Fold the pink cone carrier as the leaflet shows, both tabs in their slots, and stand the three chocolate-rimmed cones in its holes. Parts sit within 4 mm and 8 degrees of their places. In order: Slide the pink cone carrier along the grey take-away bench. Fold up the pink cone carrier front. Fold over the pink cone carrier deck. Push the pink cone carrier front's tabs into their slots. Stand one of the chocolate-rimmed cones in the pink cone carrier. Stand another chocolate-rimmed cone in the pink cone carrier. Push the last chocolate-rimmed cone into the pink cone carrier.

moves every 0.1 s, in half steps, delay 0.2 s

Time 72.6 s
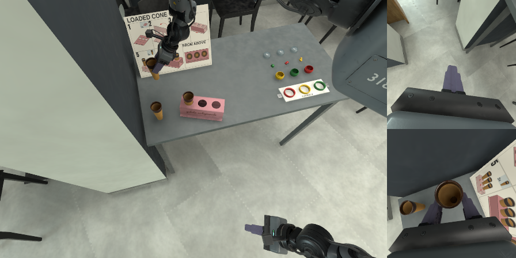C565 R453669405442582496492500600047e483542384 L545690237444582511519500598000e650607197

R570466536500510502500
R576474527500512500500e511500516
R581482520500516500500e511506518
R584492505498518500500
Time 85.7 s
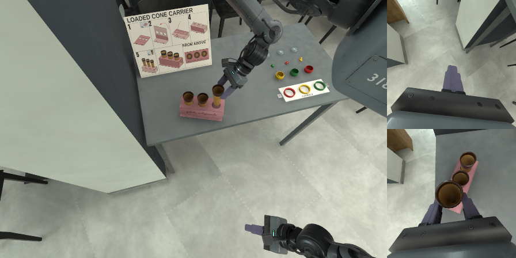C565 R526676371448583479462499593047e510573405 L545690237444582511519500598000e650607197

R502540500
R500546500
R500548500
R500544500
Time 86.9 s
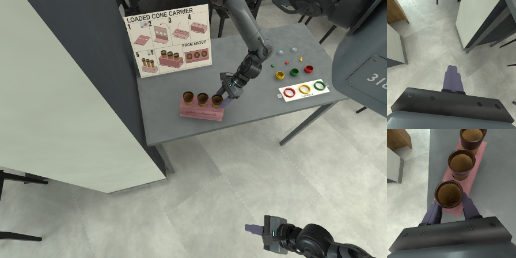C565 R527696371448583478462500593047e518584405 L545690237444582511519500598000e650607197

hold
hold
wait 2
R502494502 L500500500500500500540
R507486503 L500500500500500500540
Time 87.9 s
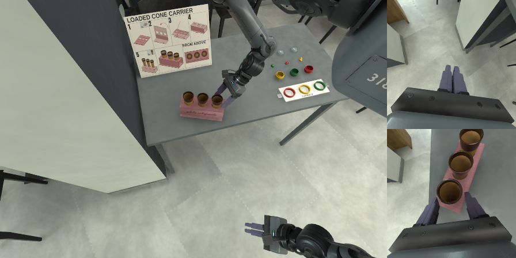C565 R529692372448583478462500593062e518583406 L545690237444582511519500598014e650607197

R544450518504500491500
R551454521506500487500
R553460523505502485500
R553466521505500485500
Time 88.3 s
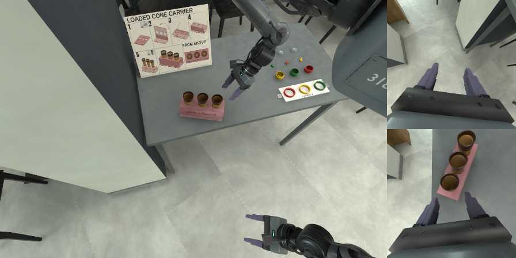C565 R538681376452586481462499593062e518578408 L545690237444582511519500598062e650607197

R539476515504500489500
R522486508503500493500
R511494504
hold
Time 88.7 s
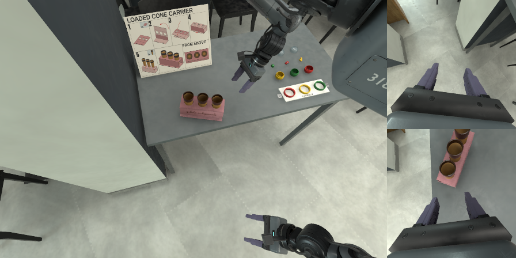C565 R548674380461591485463500593062e517573409 L545690237444582511519500598062e650607197

hold
hold
hold
hold
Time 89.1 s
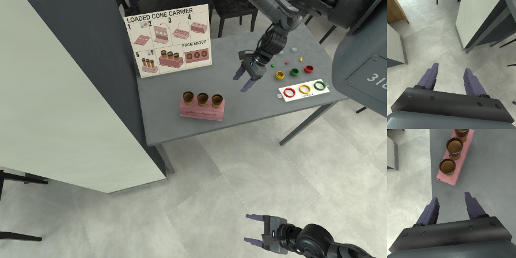C565 R548674380461591485462499593062e517573409 L545690237444582511519500598062e650607197

hold
hold
hold
hold
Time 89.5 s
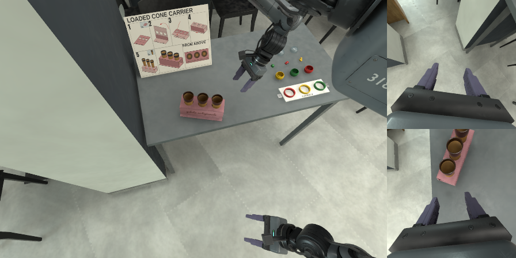C565 R548674380461591485462500593062e517573409 L545690237444582511519500598062e650607197

hold
hold
hold
hold
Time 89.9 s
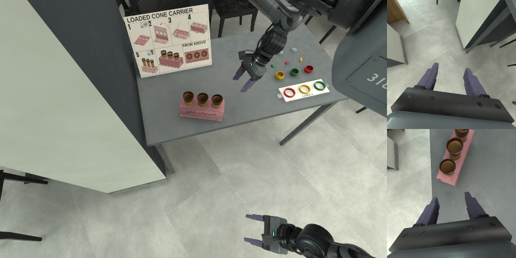C565 R548674380461591485462500593062e517573409 L545690237444582511519500598062e650607197

done
